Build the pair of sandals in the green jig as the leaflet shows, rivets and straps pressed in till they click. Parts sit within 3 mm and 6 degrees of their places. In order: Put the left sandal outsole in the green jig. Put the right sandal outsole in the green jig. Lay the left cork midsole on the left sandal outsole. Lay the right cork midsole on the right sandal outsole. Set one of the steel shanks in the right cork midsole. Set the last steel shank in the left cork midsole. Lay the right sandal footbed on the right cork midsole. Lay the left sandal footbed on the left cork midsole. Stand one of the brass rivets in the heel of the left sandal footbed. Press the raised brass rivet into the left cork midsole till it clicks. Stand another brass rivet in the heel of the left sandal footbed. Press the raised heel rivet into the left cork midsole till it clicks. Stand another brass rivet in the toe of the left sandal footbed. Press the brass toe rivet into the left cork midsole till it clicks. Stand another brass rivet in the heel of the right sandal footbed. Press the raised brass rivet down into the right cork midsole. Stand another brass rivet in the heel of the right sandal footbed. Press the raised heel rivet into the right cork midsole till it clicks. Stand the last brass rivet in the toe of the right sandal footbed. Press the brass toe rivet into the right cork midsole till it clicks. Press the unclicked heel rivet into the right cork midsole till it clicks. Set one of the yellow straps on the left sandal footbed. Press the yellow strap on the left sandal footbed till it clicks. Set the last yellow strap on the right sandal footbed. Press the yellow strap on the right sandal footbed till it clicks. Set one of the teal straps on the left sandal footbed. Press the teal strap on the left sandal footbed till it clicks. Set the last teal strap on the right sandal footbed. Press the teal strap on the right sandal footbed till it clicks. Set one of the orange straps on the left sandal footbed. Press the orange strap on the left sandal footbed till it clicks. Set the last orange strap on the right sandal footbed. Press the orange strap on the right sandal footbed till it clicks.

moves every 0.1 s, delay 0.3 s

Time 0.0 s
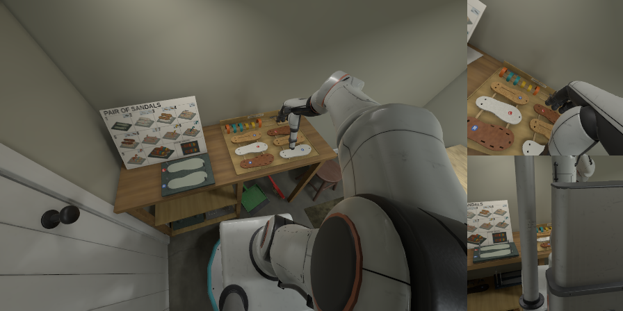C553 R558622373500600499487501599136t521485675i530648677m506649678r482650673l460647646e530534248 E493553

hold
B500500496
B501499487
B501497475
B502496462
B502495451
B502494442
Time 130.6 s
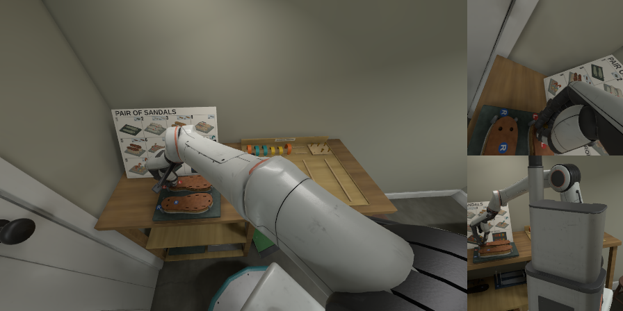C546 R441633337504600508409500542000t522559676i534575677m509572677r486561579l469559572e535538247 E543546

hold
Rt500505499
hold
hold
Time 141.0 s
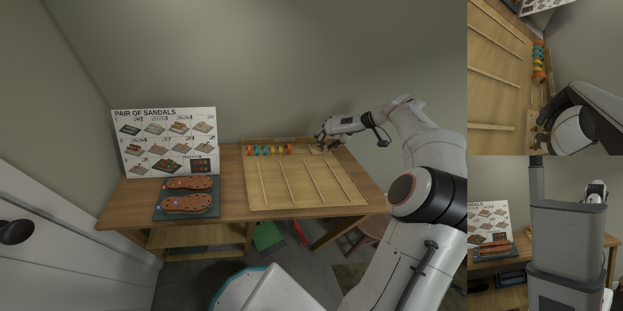C546 R616633394512596524410501543014t521548677i534583678m509584678r486557594l470555585e586562281 E543546

R499499498
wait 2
R500503499
R500507499
R499510499
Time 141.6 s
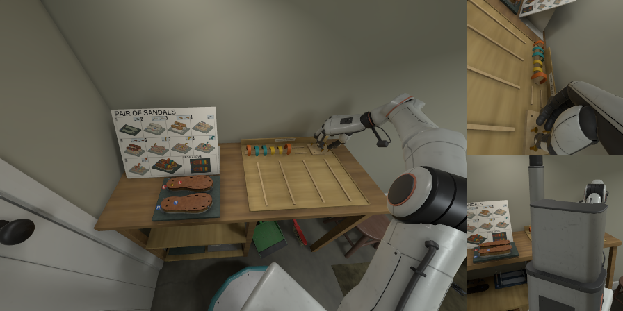C546 R615633394512596524410501543014t521548677i534583678m509584678r486557594l470555585e586562281 E543546

R499510499
R500508499
R501506499
hold
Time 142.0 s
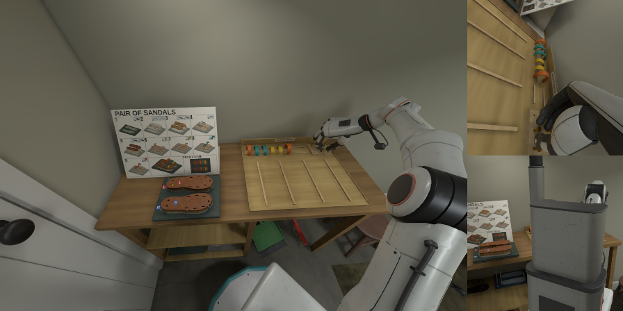C546 R615637394512596524410501543014t521548677i534583678m509584678r486557594l470555585e586562281 E543546

R500500498
hold
Rt500501500
Rt500504499i500499500m500497500
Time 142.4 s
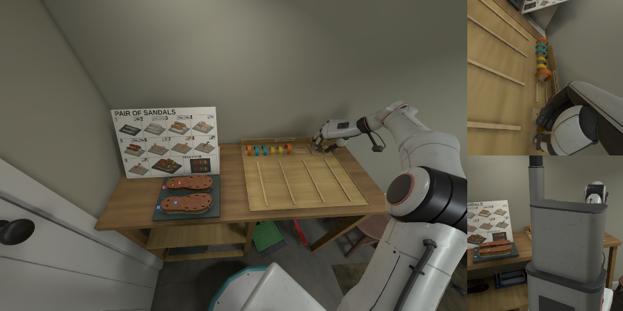C546 R615639394512596524410501543014t521548677i534583678m509584678r486557594l470555585e586562282 E543546

Rt500506499i500496500m500495500
Rt500506500m500495500
Ri500496500m500495500
Rt500503500i500496500m500495500
Rt500499500i500496500m500500499
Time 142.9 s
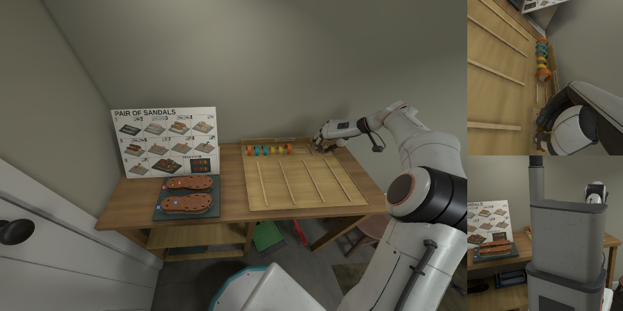C546 R615639394512596524410501543009t521552676i534582678m509581678r486557594l470555585e586562281 E543546

Rt500502499i499500500m500499499
Rt501506498i499499499m500498499r500500498l500500499
Rt501510497i499498499m500496499r500500496l500500496
Rr500500496l501500496
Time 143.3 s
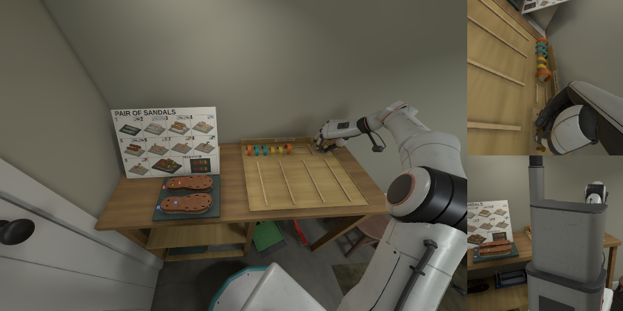C546 R615639394512596524410500543003t521553677i534578678m509577678r486557594l470555585e586562281 E543546

Rr500500496l501501496
Rm499496498r500500496l501501496
Rr500500496
R500497499r500501496l500501497
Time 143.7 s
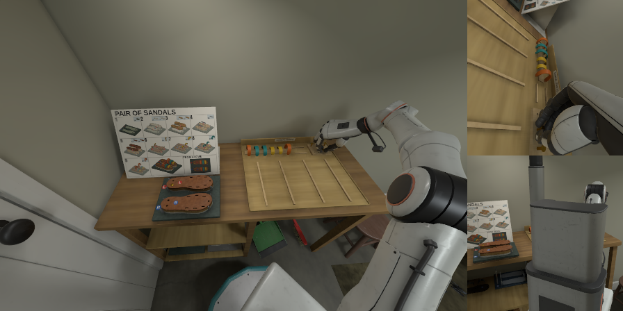C546 R615639394512596524410501543001t521556676i534579678m509577678r486557590l470556582e586562282 E543546

R500494499m500497499r499501496l500501497
R500491499t501505499m500498499r499501496l500501497
R499489499t500504499i499498499r499501497
R499484499r500502499l500501499
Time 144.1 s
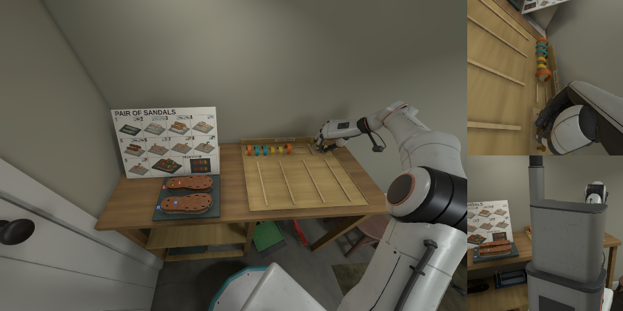C546 R615639394512596524410501543000t521556676i534579678m508576677r486557586l470557577e586562281 E543546

R499479499
R495475497
R487474495
R472482491
